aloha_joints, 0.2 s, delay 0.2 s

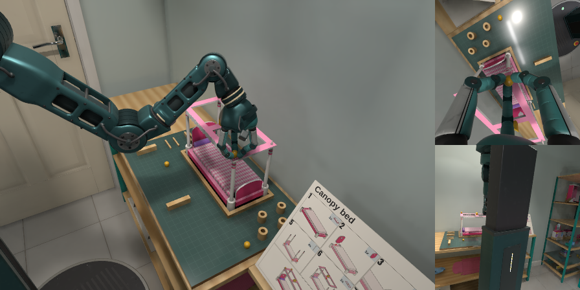R joints 30 37 95 -26 -98 -152, 491 -295 260, -1 -2 -100, -34 94 -1, 11, tips 0 -12 151, 13 8 151, -11 7 151. Torso joints 690. Base. Camera -4 -702 790, 56 54 -62, 70 -71 2
[0.522, 0.640, 1.659, -0.452, -1.714, -2.645, 0.07, 0.000, -0.012, 0.151, 0.013, 0.008, 0.151, -0.011, 0.007, 0.151, 0.690, 0.000, 0.000, 0.000]

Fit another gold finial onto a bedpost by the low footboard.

[0.522, 0.613, 1.623, -0.449, -1.655, -2.615, 0.00, 0.000, 0.003, 0.143, -0.011, -0.003, 0.135, 0.012, -0.001, 0.137, 0.690, 0.000, 0.000, 0.000]
